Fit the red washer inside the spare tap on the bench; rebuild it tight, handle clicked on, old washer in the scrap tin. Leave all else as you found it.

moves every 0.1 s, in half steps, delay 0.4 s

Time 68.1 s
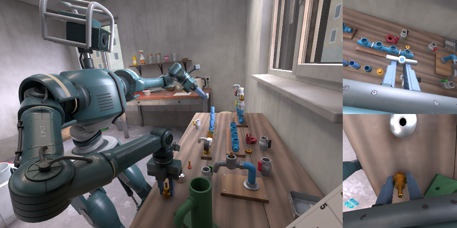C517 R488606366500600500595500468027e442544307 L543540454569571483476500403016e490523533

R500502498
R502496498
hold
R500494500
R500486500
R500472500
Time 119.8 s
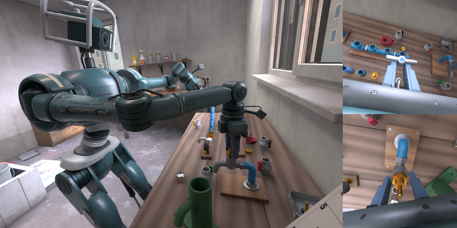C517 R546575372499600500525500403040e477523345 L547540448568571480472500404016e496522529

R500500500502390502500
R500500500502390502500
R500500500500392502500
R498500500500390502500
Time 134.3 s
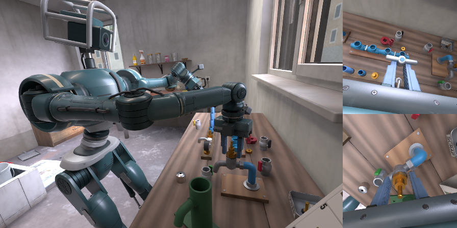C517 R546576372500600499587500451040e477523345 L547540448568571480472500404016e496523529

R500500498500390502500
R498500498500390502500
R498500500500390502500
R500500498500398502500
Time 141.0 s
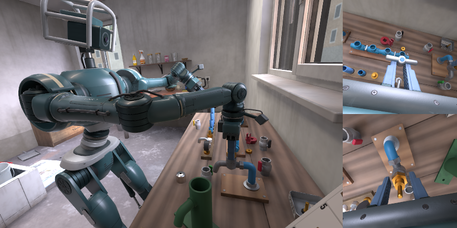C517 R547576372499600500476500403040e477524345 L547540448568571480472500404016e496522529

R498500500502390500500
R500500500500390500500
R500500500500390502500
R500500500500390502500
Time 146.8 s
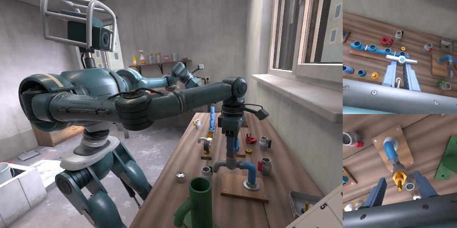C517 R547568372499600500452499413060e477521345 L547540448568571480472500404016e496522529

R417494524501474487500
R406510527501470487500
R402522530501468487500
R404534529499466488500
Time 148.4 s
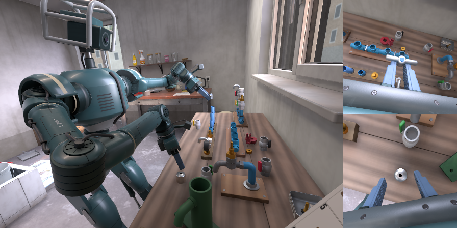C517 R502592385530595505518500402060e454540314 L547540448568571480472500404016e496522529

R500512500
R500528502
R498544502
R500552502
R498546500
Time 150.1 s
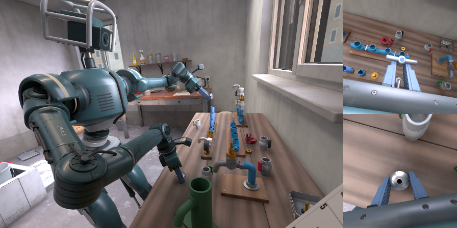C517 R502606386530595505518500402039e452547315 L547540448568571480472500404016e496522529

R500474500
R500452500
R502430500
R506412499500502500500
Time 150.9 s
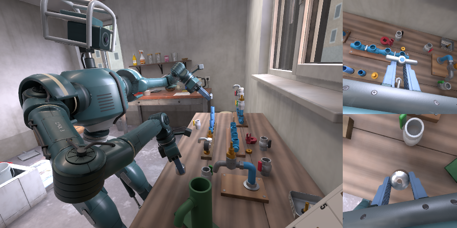C517 R502591385530595505518500402038e454541314 L547540448568571480472500404016e496522529

R546412484500506500500
R563426478500506500500
R576442473500508500500
R585462469500508500500
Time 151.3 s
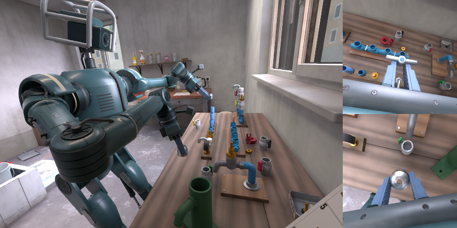C517 R507570384530595504513500401038e458530314 L547540448568571480472500404016e496523529

R591480468500506500500
R587494468500506498500
R577500471
R556504477
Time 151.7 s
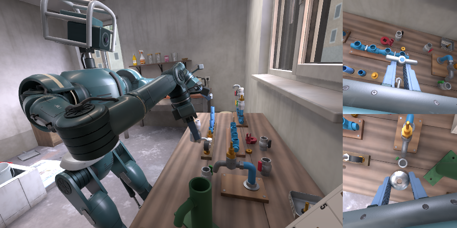C517 R522557378530595502507500400038e462522318 L547540448568571480472500404016e496523529

R534504488
R515502495500502500500
hold
hold
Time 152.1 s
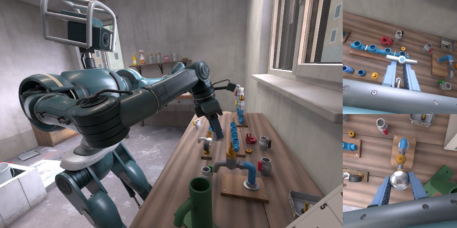C517 R538557372530595502505500400038e466521323 L547540448568571480472500404016e496523529

hold
R510502500
R523502501
R531508503
R531514503
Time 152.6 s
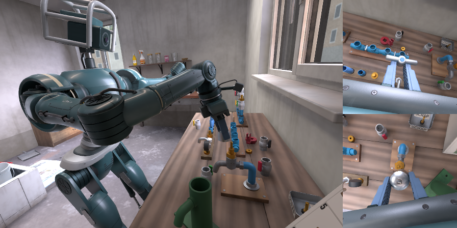C517 R540557372530595501504500400038e467521324 L547540448568571480472500404016e496523529

R521528502
R508538500
R502540500500500498500
R500536498
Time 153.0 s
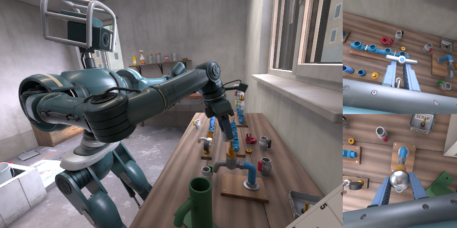C517 R545558372530595501504500400038e470521328 L547540448568571480472500404016e496523529

R500532500
R498526500
R500524500
R500524500
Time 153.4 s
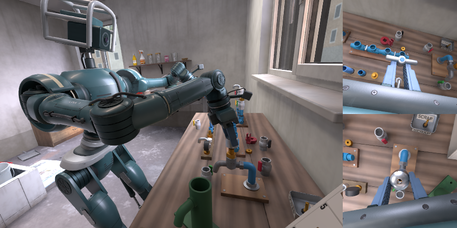C517 R547566372530595501504500400038e469525328 L547540448568571480472500404016e496523529

R500522500
R500518500
R500510500
hold
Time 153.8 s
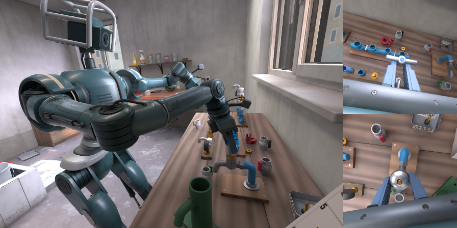C517 R547571372531595501504500400038e469527328 L547540448568571480472500404016e496523529

hold
R500504500500500502521
R500500500
R500486502
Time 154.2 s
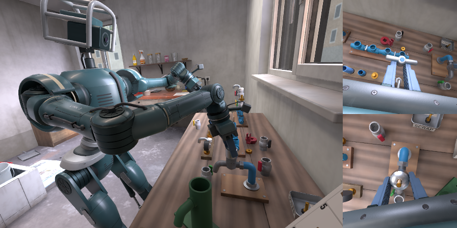C517 R547573372531595501504500400038e469528328 L547540448568570480472500404016e496523529

R500468500
R500444500
R497424497
R487422488500504500500
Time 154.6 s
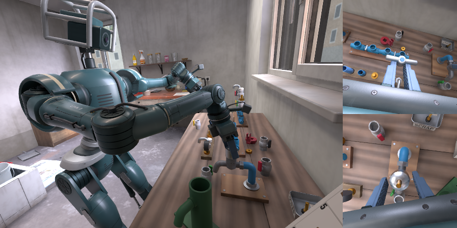C517 R547573372530595501504500400059e469528328 L547541448568571480472500404016e496523529

R474432473500508500500
R453450453500514500500
R434468435500520500500 L500500498
R424484425500522500500 L497502488
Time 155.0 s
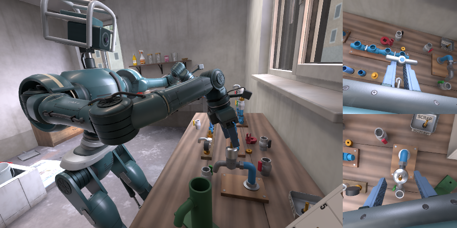C517 R545557371530595501502500400059e469521327 L547540448568571480472500404016e496523529

R421490421500524500500 L496504474
R419494422500524502500 L493508448
R419496422500524502500 L490510426
R419496420500524500500 L486512409
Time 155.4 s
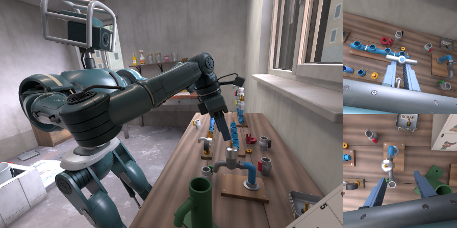C517 R533551359531595497490500401059e460518314 L547541447568571480472500404016e497523528

R419494420500524500500 L486514401
R419494420500524502500 L485516397
R421494421500524502500 L483514397e541504397
R424494427498520502500 L483514397500502500500
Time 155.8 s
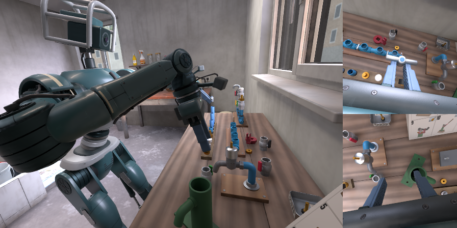C517 R516549342530595492472500404059e444519301 L545543433568571480472500404016e507526515

R430494434498516500500 L485514397
R450496452500510500500 L486516399
R471498470500506502500 L484516401e509488404
R487500487500502502500e483494496 L485520405e503480413
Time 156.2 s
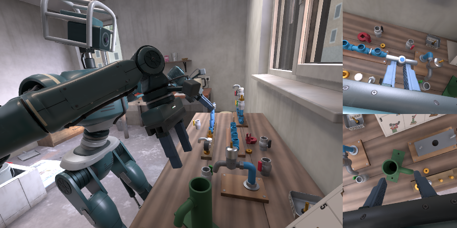C517 R499548325528595486457500410059e425519292 L542546411568571481472501404016e516527492

L486526411e496492419
L489536424e491510432
L491544443e491518449
L495540466
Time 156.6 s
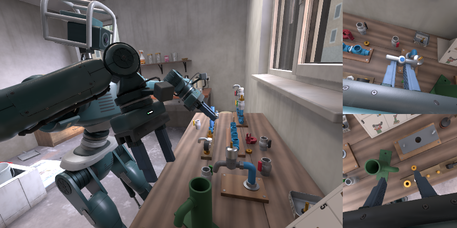C517 R492548318527595485452500412059e415519290 L539550389568571481472501404016e518526471

R500498500 L497530486
L500514498
L500506500
hold
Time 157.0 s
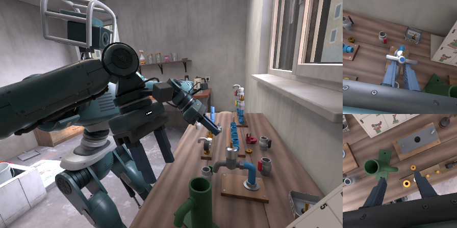C517 R492548318527595485452500412059e415518290 L537558376568571481472501404016e516528459

hold
L514500497500498500500
L527500492500496498500
L540502487500492498500
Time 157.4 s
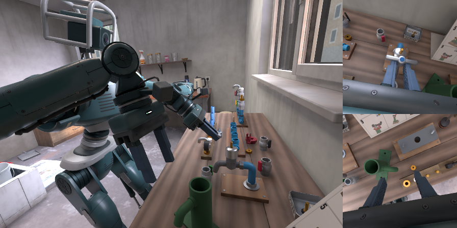C517 R492547318527595485452500412059e415518290 L537560376568571480472500404016e516529459

L544504486500488498500
L532510489500490498500
L515516495
L504516499500502500500
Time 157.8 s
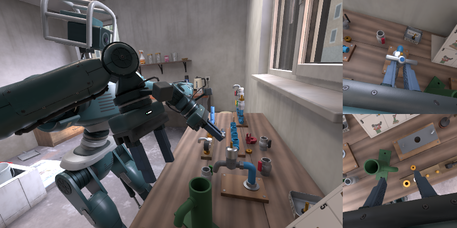C517 R492547318527595485452500412059e415518290 L542560375569570483475501403016e516529457

L500512500498508500500
L500508500498512500500
L500508500500514500500
L500506502
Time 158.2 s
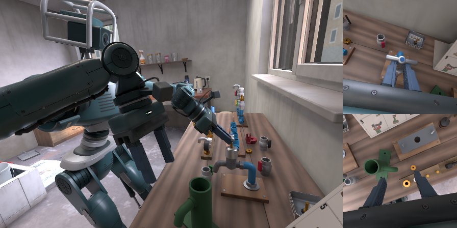C517 R492547318527595485452500412059e415518290 L547563373570570485479501402016e515530455

hold
hold
L500504500
L500508500
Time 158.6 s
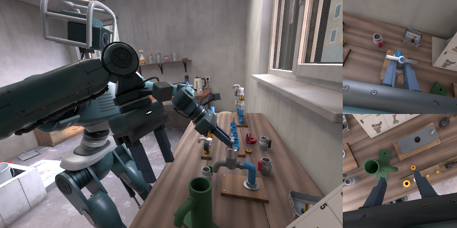C517 R492547318527595485452500412059e415518290 L547565373568570479471500404016e516531459

L500510502
L500510502
hold
hold
hold
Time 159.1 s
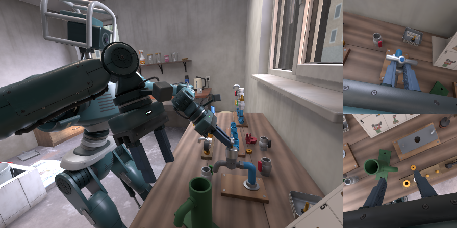C517 R492547318527595485452500412059e415518290 L547566373568570479471500404016e516532459

L500502502502500502510
L498498502502500502508
L493492504
L486484503
L486484503501500506500
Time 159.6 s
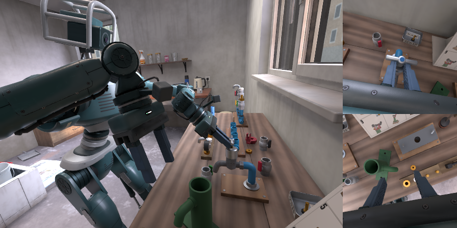C517 R492547318527595485452500412059e415518290 L547566373569570479471500404016e516532459

L493484504503500512500
L495482503506500519500
L496482501508500525500
L496482501508500527500
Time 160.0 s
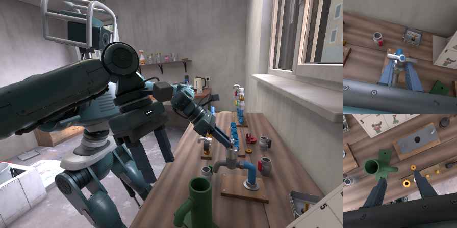C517 R492547318527595485452500412059e415518290 L545564374568570479471500404024e516531459

L498486500510498526500
L504492499510498528500
L507498496508500529500
L512500497508500527500
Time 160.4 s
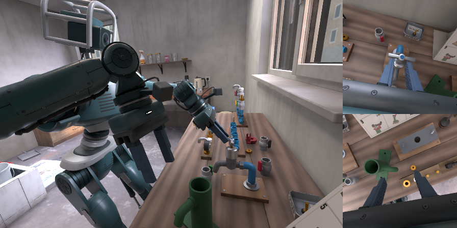C517 R492547318527595485452500412059e415518290 L544560374556581482471500404024e516528457

L512500497508500527500
L512500497508500527500
L511500495510500526500
L509500496510500525500
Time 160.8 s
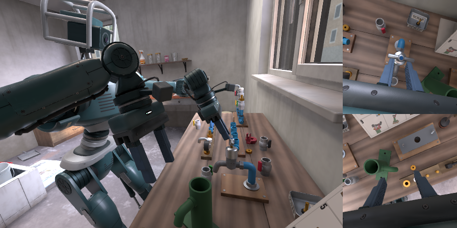C517 R492547318527595485452500412059e415518290 L544559374538592488471500404024e515525452

L508500498507500521500
L506506499503498514500
L504512499501498506500
L500516500
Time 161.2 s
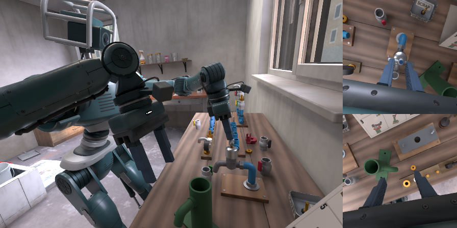C517 R492547318527595485452500412059e415518290 L547559373519598494471500404024e512522444

L500514502
L500522502
L500532502
L500544502
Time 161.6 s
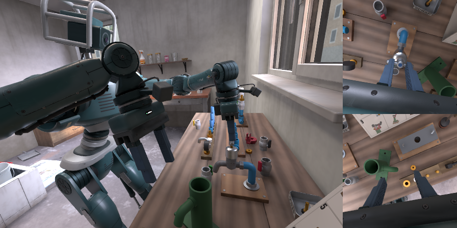C517 R492547318527595485452500412059e415518290 L548560373510599497471500404024e511521441

L500554502503500503500
L500556502
hold
hold
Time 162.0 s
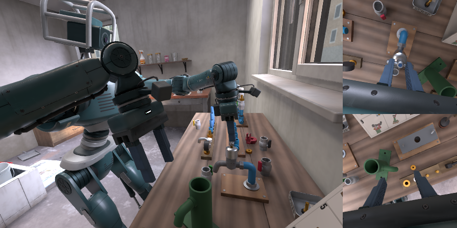C517 R491547318527595485452500412059e415518290 L548560373512599496471499404024e511521441

hold
L500550502
L500542502
L500526502
L502512502
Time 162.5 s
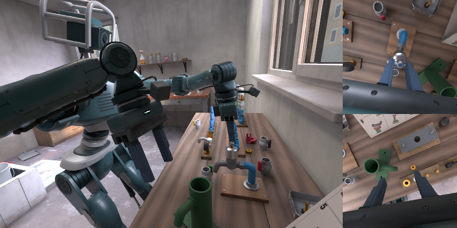C517 R491547318527595485452500412059e415518290 L548560373512599496471500404024e511521441

L502504502
L500496502
hold
hold
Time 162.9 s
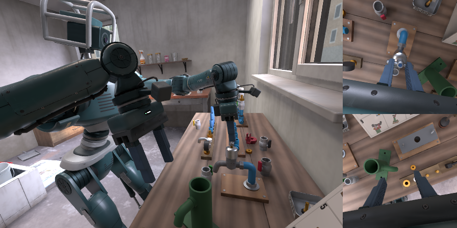C517 R491547318527595485452500412059e415518290 L548560373510599497471500404024e511521440

hold
hold
L502500500500500500540
L500500500500500500540
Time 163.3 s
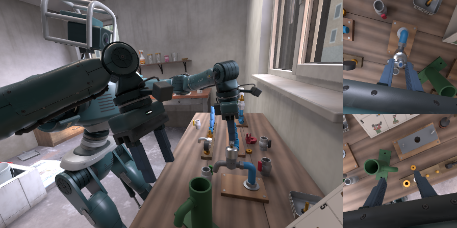C517 R492547318527595485452500412059e415518290 L548560373510599497471500404024e511520440

L500500500500500500540
L500500500500500500533
hold
hold
hold
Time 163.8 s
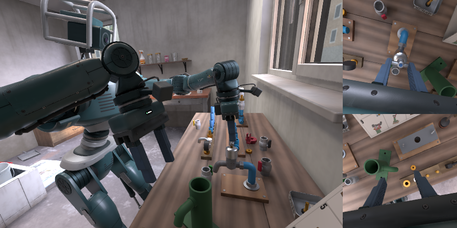C517 R492547318527595485452500412059e415518290 L548560373510599497471500404044e511520440

hold
hold
hold
L500506500
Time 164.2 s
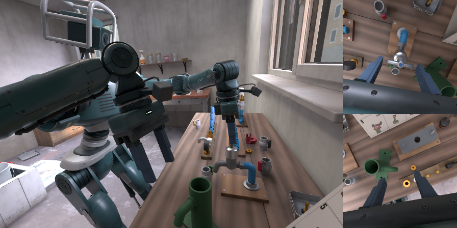C517 R492547318527595485452500412059e415518290 L548560373510599497471500404072e511520440

L498516498500502500500
L498524498500504500500
L498524498500504500500
L498518498
L498508498500502500500
L500502500
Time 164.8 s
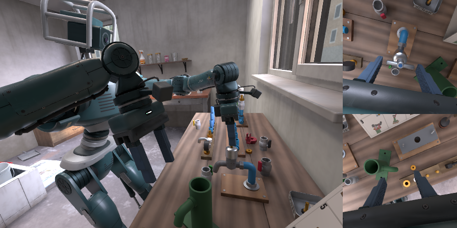C517 R492547318527595485452500412059e415518290 L547562373510599497470500405072e511522441

hold
hold
L500500500500500500460
L500500500500500500460
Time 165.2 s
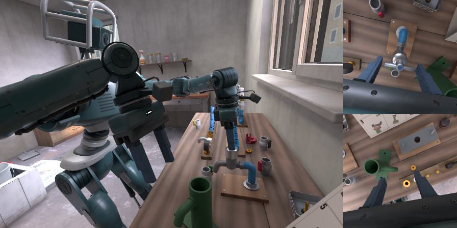C517 R492547318527595485452500412059e415518290 L547565372510599497468500405072e511523441

L500500500500500500460
L500500500500500500460
L500500500500500500490
L500500500500500500490
L500500500500500500490
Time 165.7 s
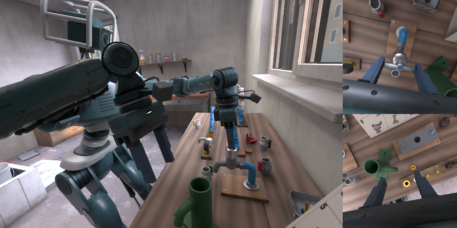C517 R492547318527595485452500412059e415518290 L547565372510599497468500405060e511523441

L500498500
L500494500
L500492500
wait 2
L500496500500500500521
hold
L498490500
L500478502
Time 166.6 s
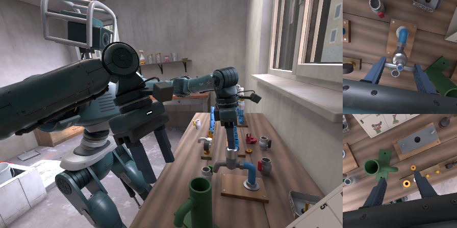C517 R492547318527595485452500412059e415518290 L547565372509600497468500405059e511523441

L497458507
L491444514500504498500
L477446536497510495500
L464454559496516491500
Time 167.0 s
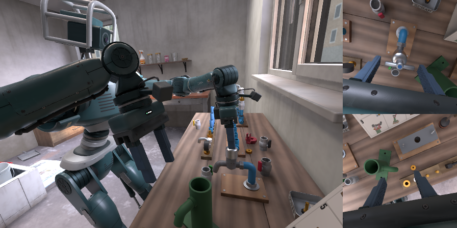C517 R492547318527595485452500412059e415518290 L547562372509599497468500405080e511521441

L454466580495520489500e533494612
L448472587493522487500e525478623
L442476591494524489500e515478624
L442478591494524491500e505494607
